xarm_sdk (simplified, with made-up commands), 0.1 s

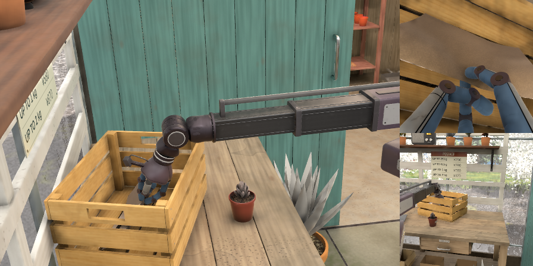R 467 841 106, 31 32 -89, 60 -79 -8, 13, tips 0 27 100, 9 1 145, -7 2 145. Camera -646 1299 844, 78 -46 -41, -53 -84 -6
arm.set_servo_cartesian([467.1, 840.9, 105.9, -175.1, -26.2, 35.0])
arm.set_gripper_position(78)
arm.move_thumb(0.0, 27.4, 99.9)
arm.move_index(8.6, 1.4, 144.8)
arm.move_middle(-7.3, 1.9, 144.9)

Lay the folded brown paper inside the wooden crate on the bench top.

arm.set_servo_cartesian([454.0, 827.0, 89.9, -177.2, -15.8, 35.8])
arm.set_gripper_position(0)
arm.move_thumb(0.0, 28.4, 101.9)
arm.move_index(0.9, 0.8, 141.6)
arm.move_middle(-1.2, 1.0, 141.8)
